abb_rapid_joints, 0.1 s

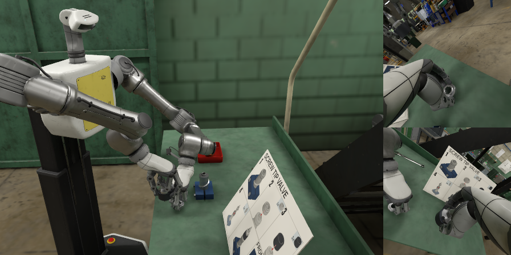R joints 110 79 -124 125 -126 36 -105, 527 -265 184, 1 0 -100, 97 24 1, 35, tips 14 24 134, 26 76 135, 8 75 135, -11 46 60. L joints 43 19 -49 87 -116 66 149, 502 -101 19, 0 0 -100, -7 100 0, 32, tips 14 -24 134, 25 -72 135, 7 -73 135, -11 -45 63. Torso joints 802. Base. Camera 915 -1043 784, -32 86 -40, 94 34 -2
T_ROB_R: MoveAbsJ [109.8,78.7,-123.7,124.6,-126.1,36.0,-105.3], vmax, fine, tool0;
T_ROB_R: g_MoveTo 35.1;
T_ROB_R: Set_thumb [14.3,24.5,134.1];
T_ROB_R: Set_index [26.3,76.3,135.3];
T_ROB_R: Set_middle [7.8,75.2,135.3];
T_ROB_R: Set_ring [-11.2,46.2,59.9];
T_ROB_L: MoveAbsJ [43.2,19.2,-49.2,86.6,-116.2,65.8,148.5], vmax, fine, tool0;
T_ROB_L: g_MoveTo 32.1;
T_ROB_L: Set_thumb [14.3,-24.3,133.8];
T_ROB_L: Set_index [25.4,-72.0,135.1];
T_ROB_L: Set_middle [7.1,-73.2,134.8];
T_ROB_L: Set_ring [-10.6,-44.7,63.0];
Set_torso [801.8];
Set_base [0.0,0.0,0.0];

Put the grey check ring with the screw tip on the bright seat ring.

T_ROB_R: MoveAbsJ [110.0,78.7,-123.7,124.7,-125.9,36.0,-105.4], vmax, fine, tool0;
T_ROB_R: g_MoveTo 20.3;
T_ROB_R: Set_thumb [12.3,63.5,119.1];
T_ROB_R: Set_index [23.1,54.9,128.5];
T_ROB_R: Set_middle [6.7,56.2,128.2];
T_ROB_R: Set_ring [-11.1,45.4,60.5];
T_ROB_L: MoveAbsJ [43.5,19.4,-49.1,87.3,-116.2,66.3,149.1], vmax, fine, tool0;
T_ROB_L: g_MoveTo 17.1;
T_ROB_L: Set_thumb [16.1,-44.0,129.0];
T_ROB_L: Set_index [24.0,-63.2,132.9];
T_ROB_L: Set_middle [6.8,-63.4,131.6];
T_ROB_L: Set_ring [-10.6,-45.3,60.9];
Set_base [0.0,0.2,0.0];
